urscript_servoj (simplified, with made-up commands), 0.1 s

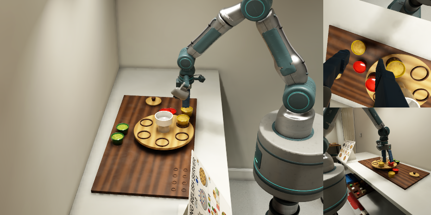R joints 13 25 115 -10 38 -8, 497 -137 993, 0 -11 -99, -5 99 -11, 67. Torso joints 230. Base. Camera 414 1546 2026, 10 -84 -53, -99 -11 0
servoj([0.2281, 0.4424, 2.0156, -0.1810, 0.6643, -0.1374])
rq_move(65)
set_torso([0.230])
set_base([0.000, 0.000, 0.0000])

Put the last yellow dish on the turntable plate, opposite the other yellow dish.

servoj([0.3126, 0.4906, 2.0171, -0.2000, 0.5922, -0.2341])
